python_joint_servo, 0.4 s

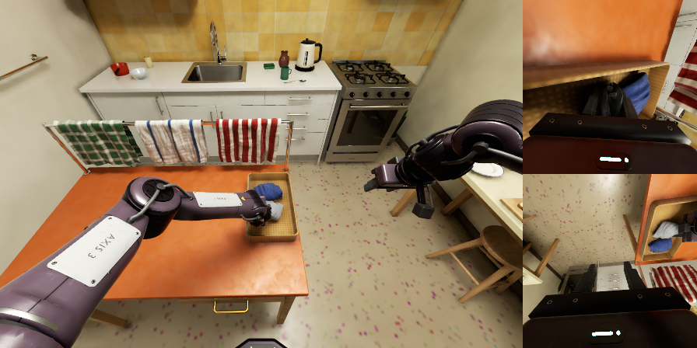R joints 110 76 -104 119 -74 -10 -48, 500 -325 1175, 43 0 -90, 1 100 0, 51. L joints 72 0 -126 55 -30 -31 57, 635 7 878, 64 0 -77, 77 -1 64, 33. Torso joints 893. Base. Head 0 46. Camera 137 -3 1605, 69 0 -72, 0 -100 0
right.servo_j([1.917, 1.324, -1.807, 2.074, -1.289, -0.181, -0.837])
right.gripper.move(0.051)
left.servo_j([1.257, 0.002, -2.198, 0.965, -0.526, -0.544, 0.993])
left.gripper.move(0.033)
torso.move(0.893)
base.move(0.000, 0.000, 0.000)
head.move(0.000, 0.800)

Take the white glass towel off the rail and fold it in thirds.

left.servo_j([1.262, 0.010, -2.199, 0.981, -0.517, -0.553, 0.996])
left.gripper.move(0.043)
